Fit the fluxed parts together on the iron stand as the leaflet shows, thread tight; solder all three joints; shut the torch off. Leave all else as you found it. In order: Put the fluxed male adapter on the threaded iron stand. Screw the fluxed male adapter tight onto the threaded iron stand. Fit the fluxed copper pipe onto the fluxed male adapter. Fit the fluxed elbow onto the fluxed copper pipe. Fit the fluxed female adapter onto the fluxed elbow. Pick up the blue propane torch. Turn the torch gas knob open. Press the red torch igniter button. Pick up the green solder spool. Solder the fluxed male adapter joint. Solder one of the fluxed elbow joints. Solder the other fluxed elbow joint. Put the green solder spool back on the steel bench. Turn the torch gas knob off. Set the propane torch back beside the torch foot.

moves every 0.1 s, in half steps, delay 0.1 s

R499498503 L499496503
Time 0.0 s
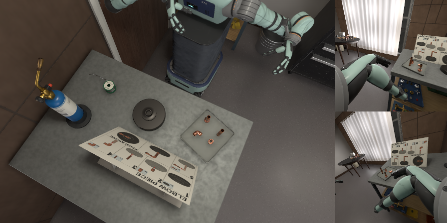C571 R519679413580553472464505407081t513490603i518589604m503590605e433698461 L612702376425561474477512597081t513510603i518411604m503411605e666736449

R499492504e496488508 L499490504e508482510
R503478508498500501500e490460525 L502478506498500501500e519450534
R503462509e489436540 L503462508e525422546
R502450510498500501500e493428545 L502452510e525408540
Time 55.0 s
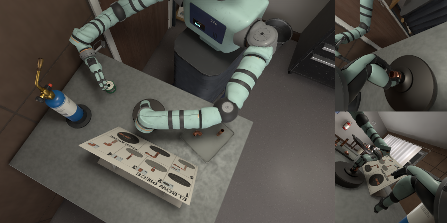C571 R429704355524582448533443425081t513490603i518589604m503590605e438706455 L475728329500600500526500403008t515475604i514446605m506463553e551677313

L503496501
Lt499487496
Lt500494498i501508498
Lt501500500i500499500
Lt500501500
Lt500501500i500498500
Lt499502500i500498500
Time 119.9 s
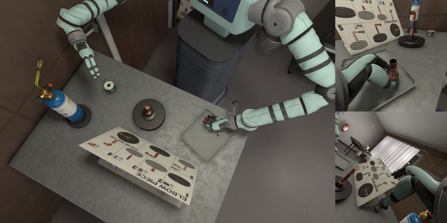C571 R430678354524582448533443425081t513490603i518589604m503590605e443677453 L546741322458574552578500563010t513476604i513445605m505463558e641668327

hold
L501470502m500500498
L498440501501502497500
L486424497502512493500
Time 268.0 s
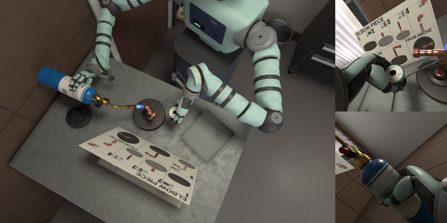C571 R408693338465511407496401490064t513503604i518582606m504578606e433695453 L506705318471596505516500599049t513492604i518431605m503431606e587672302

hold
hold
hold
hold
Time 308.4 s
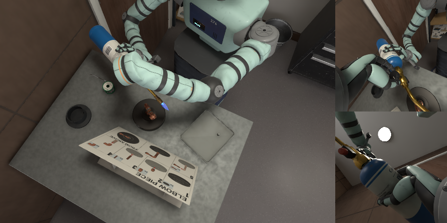C571 R451675366436461433527408528064t514503604i518582606m505577606e451723459 L469664344518598506560494420022t513479604i518444605m503445605e534659326

hold
hold
hold
hold
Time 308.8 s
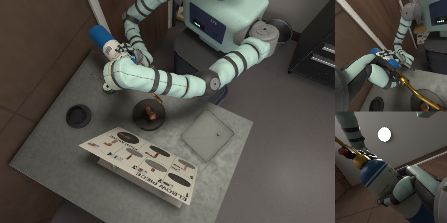C571 R451675366436461433527408528064t514503604i518582606m505577606e450723459 L469664344518598506543498410022t514478604i517444605m502445605e532656330

hold
Lt497489497i500509497m501505498
Lt499496499i500503499m500502499
Lt500501500i500499500m500499500
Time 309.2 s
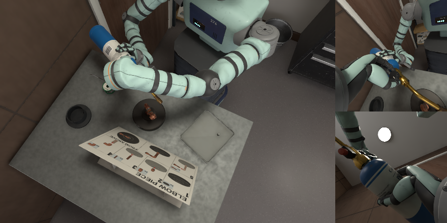C571 R451675366437461433527408528064t514503604i518582606m505577606e450723459 L469664344518598506543498410022t514478604i518444605m502445605e532656330

L506496500499500498500t500501500i500499500m500499500
Lt500502500i500499500m500498500
Lt500503500i500499500m500498500
Rt504545489i499484502m499485498 Lt500506500i499496500m500494500
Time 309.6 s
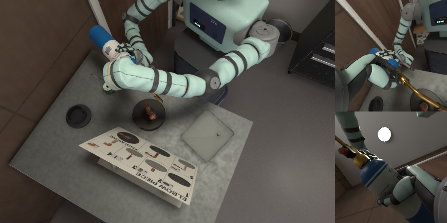C571 R451675366437461433527408528064t514503604i518582606m505577606e450723459 L469664344519598506543497410026t514480604i518441606m502442606e531655330

Lt499510500i499489499m501488499
Lt499511500i500486499m501488500
Li500491500m501492500
Rt501545489 Li500498500
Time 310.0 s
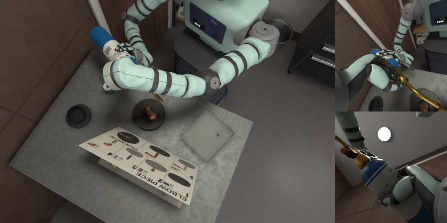C571 R451675366437461433527408529064t516503604i517582606m503577606e450723459 L469664344519598506543497410045t513489605i517430605m503432605e531655330

Li500501500
hold
L505498502
Rt500545489
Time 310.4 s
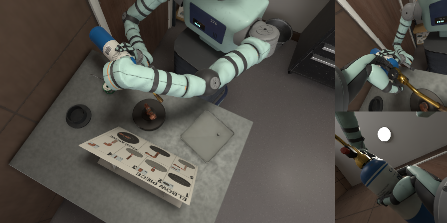C571 R451675366437461433527408529064t515503604i517582606m503577606e450723459 L469664344519598506543497410052t513493604i517428605m503428605e531655330

hold
hold
hold
hold
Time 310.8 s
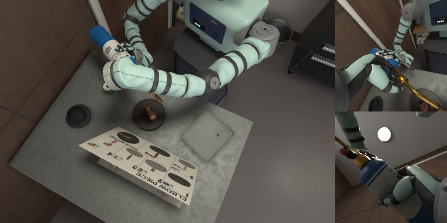C571 R451675366437461433527408529064t514503604i517582606m503577606e450723459 L469664344519598506543497410053t513493604i517428605m503428605e531655330

hold
L505492502
L503472501
L499452498
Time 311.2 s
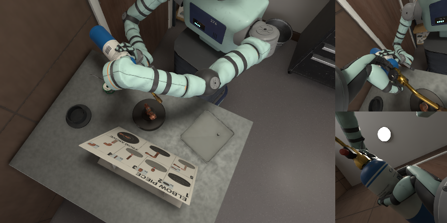C571 R451675366437461433527408529064t513503604i518582606m503577606e450723459 L469664344519598506543497410053t513493604i517428605m503428605e531655330

L504444494499494504500
L515446488500488506500
L536466476502478510500
R503492497502498499500 L557486469501466515500e559562417
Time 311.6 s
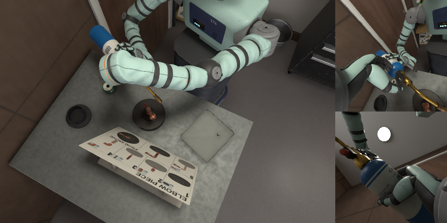C571 R451675366437461433527408529064t513503604i518582606m503577606e450723459 L469653342516598507547498412053t513493604i517428605m503428605e532646333

R493494486500492494500 L567496463502462518500e569576420
R480496475500486487500 L566498465504462518500
R471496472499482481500 L565496468504462516500
R466496472499480479500e480478480 L563498468504462516500
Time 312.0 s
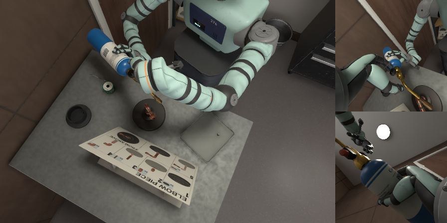C571 R448676363439464430520407531064t513503604i518582606m503577606e449722458 L480652334501599511569507428053t513493604i517428605m503428605e547659315

R464496471499480479500e477474479 L563498468504462516500
R464496471499480479500e478474480 L563496468504462516500
R466496470498478477500e480472482 L565496468504462518500
R465496468500478477500e482472481 L563498468504462518500
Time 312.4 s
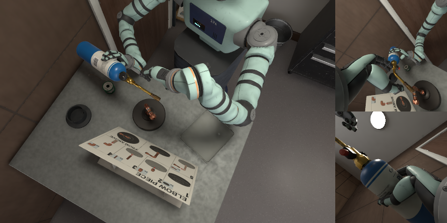C571 R440677356445471421500406534064t513503604i517582606m503577606e445717454 L493652327485598511586518452053t513493604i517428605m503428605e563670306

R465496468501478478500e482472481 L561498469504464516500
R466496470499478479500e482472481 L558498472503466514500
R464496471499480479500e484470480 L546496479502474510500
R463496469499480479500e484470480 L531496486502482506500
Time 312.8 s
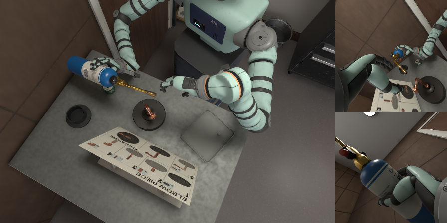C571 R432678348456478413478408534064t512503604i517582606m503577606e441711450 L506652319469595507592531478053t513493604i517428605m503428605e579678303

R463496469499478479500e487470481 L517498494501490504500
R462498471500478477500e487470481
R463496473500478477500e487470483
R464496473501478478500e489472483
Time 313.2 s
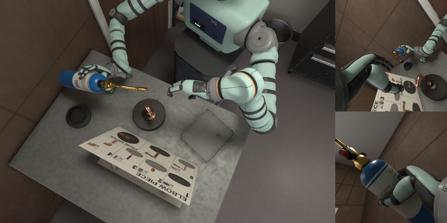C571 R423679340468483407458414530064t511503604i517582606m503578606e438705446 L509652317465594505593535487053t513493604i517428605m503428605e584680303

R468494476501480478500e490472484
R470494481503480478500t506544490m502484498e488472490
R472494489505480479500e487472498
R473492495507482478500e487472505
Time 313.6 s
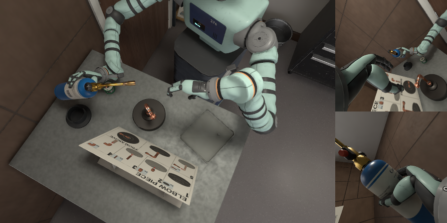C571 R416680333481488403440423522064t510503604i517582606m503578606e436700444 L509652317466594505593535487053t513493604i517428605m503428605e584680303

R474488499508482476500e488470507
R477490500508482476500e488470509
R477490502509482478500e488472509
R477490500509482478500e489474506
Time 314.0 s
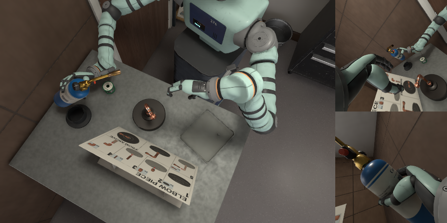C571 R410680332494495400425435508064t511503604i517582606m504578606e433694446 L509652317466594505593535487053t513493604i517428605m503428605e584679303

R477490500507482478500e491474503
R477490500507482478500e492474503
R477490500509482478500t507545490e494478500
R477490500509482478500e495482498
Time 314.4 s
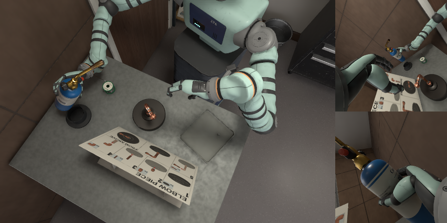C571 R405680331508500400414449494064t511503604i517583606m504578606e431688448 L509652317466594505593535487053t513493604i517428605m503428605e584680303

R477490500507482478500e498488494
R477490500507482478500e501496491
R478490499507482478500e505512485
R480490497507482478500e518548474
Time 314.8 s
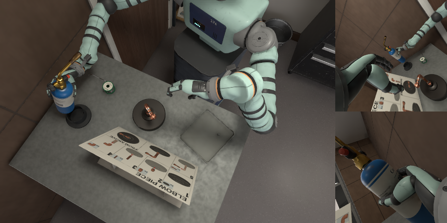C571 R400680330523502403409466478064t511504604i517583606m504578606e431686448 L509652317466594505593535487053t513493604i517428605m503428605e584679303

R478490497509482478500e533574456
R473496501509484478500t508544490m500483498
R473500501509486478500
R480490499507484478500
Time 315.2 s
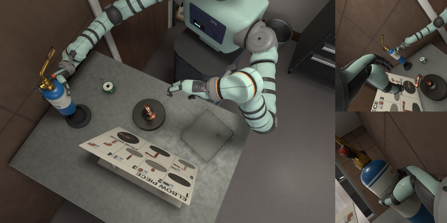C571 R394681329537503407408484463064t511504604i517583606m504579606e436698441 L509652317466594505593535487053t513493604i517428605m503428605e584680303

R485494499505486483500
R492500501502490489500
R498506501502494493500
R503510501
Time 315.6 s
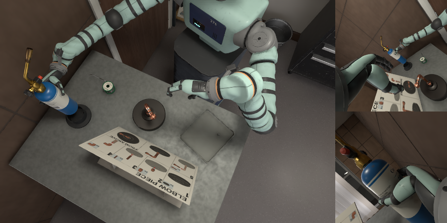C571 R390682328547500412412498453064t512504604i517584605m503579606e437696434 L509652317466594505593535486053t513493604i517428605m503428605e584680303

R505512502
R505512502
R503504503
hold
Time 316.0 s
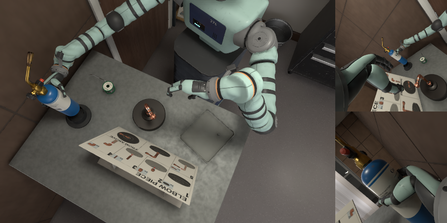C571 R390686328548500412412500452064t512504604i517584605m503579606e438697432 L509652317466594505593535486053t513493604i517428605m503428605e584680303

R506490504
hold
hold
hold
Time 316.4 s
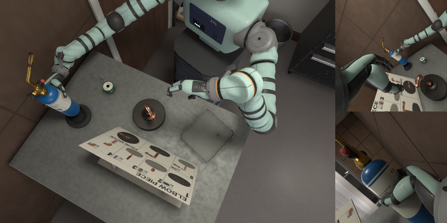C571 R390687328548500412412499452064t512504604i517584605m503579606e439698432 L509652317466594505593535486053t513493604i517428605m503428605e584680303

hold
hold
R504488505 L504496505
hold
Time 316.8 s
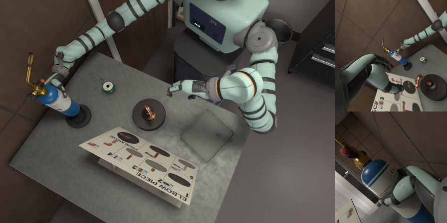C571 R390687328548500412412500452064t512504604i517584605m503579606e439698432 L509652317466594505593535486053t513493604i517428605m503428605e584680303

hold
hold
R506492504500500500500
R506494504497500499500
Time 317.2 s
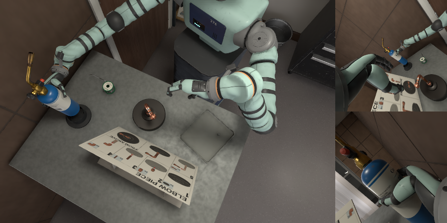C571 R389687328548500412412499452064t512504604i517584605m503579606e438697433 L509652317466594505593535486053t513493604i517428605m503428605e584679303

R506496504492500496500
R508498504492500496500
R507500502492500496500
R507498502492500496500
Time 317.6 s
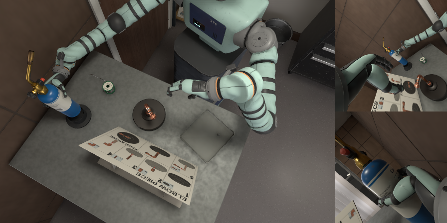C571 R390687329548495412412500452064t512504604i517584605m503579606e440700432 L509652317466594505593535486053t513493604i517428605m503428605e584679303

R509494501495500498500
R508492504
R506492504498500501500
hold
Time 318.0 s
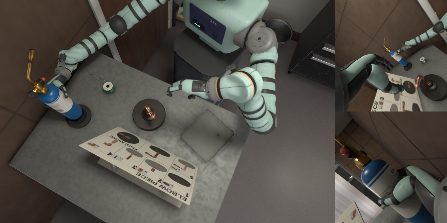C571 R390688328548490413412500452064t512504604i517584605m503579606e441702431 L509652317466594505593535486053t513493604i517428605m503428605e584679303

hold
hold
hold
R505492502
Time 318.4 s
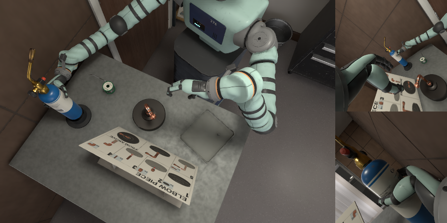C571 R390688328548489413412499452064t512504604i517584605m503579606e441702430 L509652317466594505593535486053t513493604i517428605m503428605e584679303

R504494501
R504498499
R504500501
R505500502
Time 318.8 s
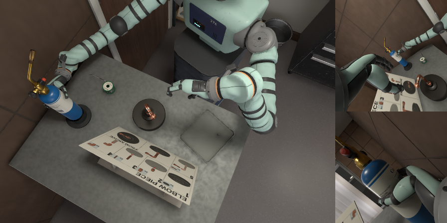C571 R390689328548489413412499452064t512504604i517584605m503579606e442702429 L509652317466594505593535486053t513493604i517428605m503428605e584679303

R506500504
R506502504
R505502502
R505502502
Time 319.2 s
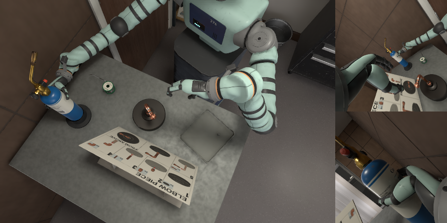C571 R390691328548489413412499452064t512504604i517584605m503579606e442703429 L509652317466594505593535486053t513493604i517428605m503428605e584679303

R505502502
R505502502
R504500505
R504500505t509543490i500482503
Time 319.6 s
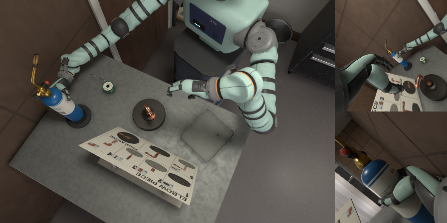C571 R390694328548489413412499452064t512504604i517584605m503579606e443703428 L509652317466594505593535486053t513493604i517428605m503428605e584679303

R506502504
R505502502
R505502502
R505500502
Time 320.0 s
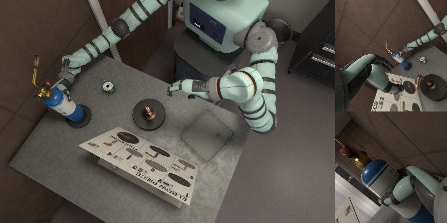C571 R390696328548489413412499452065t513504604i517586605m503579606e444704428 L509652317466594505593535486053t513493604i517428605m503428605e584679303

R506500504
R506500504
R506502504
R505502502
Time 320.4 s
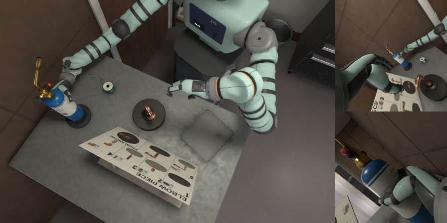C571 R390699328548489413412499452065t513504604i517586605m503579606e444704427 L509652317466594505593535486053t513493604i517428605m503428605e584679303

R505502502
hold
R506496504t506543490m500483498
R505496502
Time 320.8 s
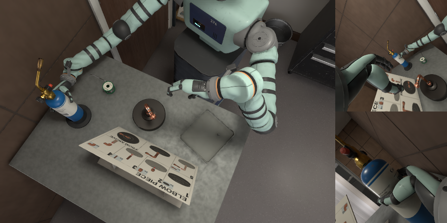C571 R390700328548489413412499452065t513504605i517586605m503579606e445704426 L509652317466594505593535486053t513493604i517428605m503428605e584679303

hold
hold
R505492502
hold
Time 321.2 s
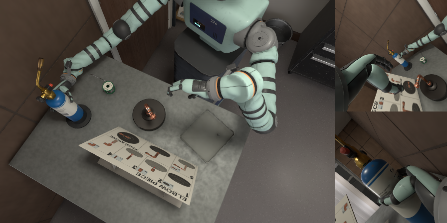C571 R390700328548489413412498452065t513504605i517586605m503579606e445704426 L509652317466594505593535486053t513493604i517428605m503428605e584680303

hold
hold
R503496503500500500500t503527497i500488502m500490499
R503498503t501505500i500498501m500498500
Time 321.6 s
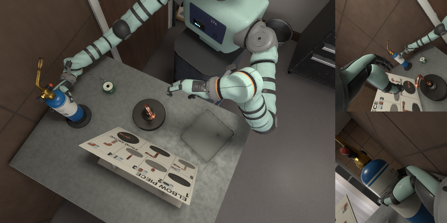C571 R390700328548489413412499452065t513504605i517586605m503579606e445705426 L509652317466594505593535486053t513493604i517428605m503428605e584680303

R504500501t500499500i500501500m500501500
Rt500499500i500501500m500501500
Rt500499500i500499500m500502500
Rt500499500i499500500m500502500
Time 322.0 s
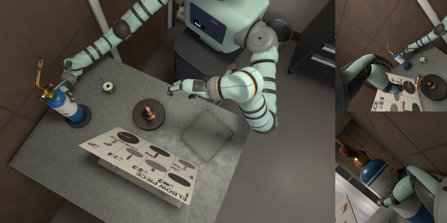C571 R390700328548489413412498452071t513501604i518590604m503580606e445704425 L509652317466594505593535486053t513493604i517428605m503428605e584680303

Rt500493499i499505497m500507500
Rt500485497i499512492m500512497
Rt500482495i500518486m500516494
Rt500484494i500517485m501516491
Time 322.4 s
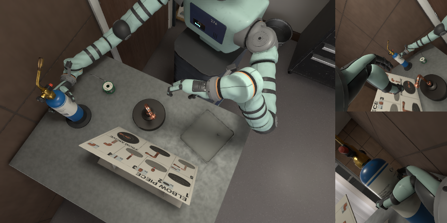C571 R390701328548489413412499452081t513494603i517595602m503588605e445704426 L509652317466594505593535486053t513493604i517428605m503428605e584680303

Rt500486491i501510491m501518487
Rt499487490i500504498m500512491
Rt500492492
Rm500502498
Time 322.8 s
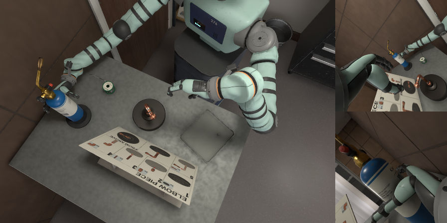C571 R390701328548489413412499452081t513473594i518610589m504608593e445704426 L509652317466594505593535486053t513493604i517428605m503428605e584680303

Rt500498497
Rt500499499
hold
hold
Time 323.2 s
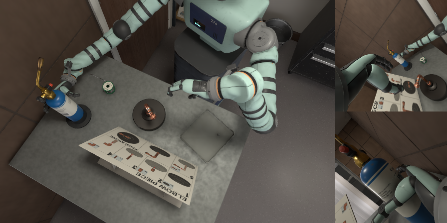C571 R390701328548489413412499452081t513469589i518611590m503610591e445704426 L509652317466594505593535486053t513493604i517428605m503428605e584680303

hold
hold
hold
hold
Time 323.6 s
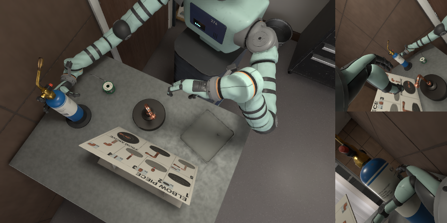C571 R390701328548489413412499452081t513469589i517611590m503610591e445704426 L509652317466594505593535486053t513493604i517428605m503428605e584680303

hold
hold
hold
hold
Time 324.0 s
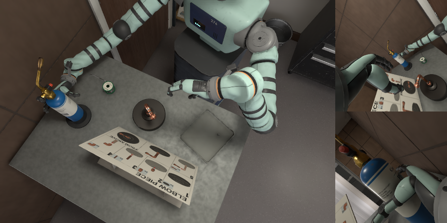C571 R390701328548489413412499452081t513469589i517611590m503610591e445704426 L509652317466594505593535486053t513493604i517428605m503428605e584680303

hold
hold
R501494508504502501500
R499490515515506505500
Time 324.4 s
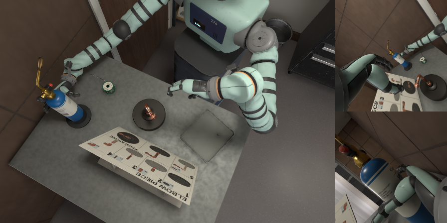C571 R390701328548489413412499452081t513469589i517611590m503610591e445704426 L509652317466594505593535486053t513493604i517428605m503428605e584680303

R497488522523508511500
R495486527529510515500
R496488531528510513500
R503494537521508510500
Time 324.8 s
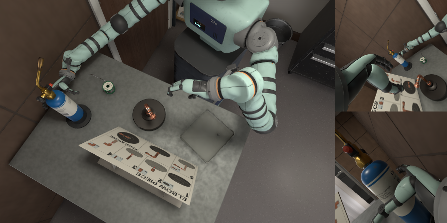C571 R389700332542507410409500457081t513469589i517611590m504610591e440703437 L509652317466594505593535486053t513493604i517428605m503428605e584680303

R510504545513506506500
R519512557507504502500
R528514566503500503500
R536514568500496513500
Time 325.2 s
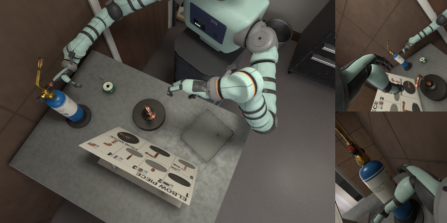C571 R391702341537520409407500463081t513469589i517611590m504610591e434699453 L509652317466594505593535486053t513493604i517428605m503428605e584680303

R540512556501490521500
R541504532500484530500
R540498511499478537500
R537496503499476537500
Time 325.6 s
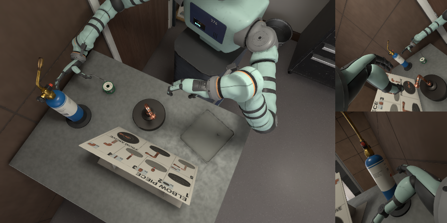C571 R399705353539527412411487457081t513469589i517611590m504610591e436703466 L509652317466594505593535486053t513493604i517428605m503428605e584680303

R537496503499478537500
R538494505499478537500
R538494505499478537500
R538496505499478537500
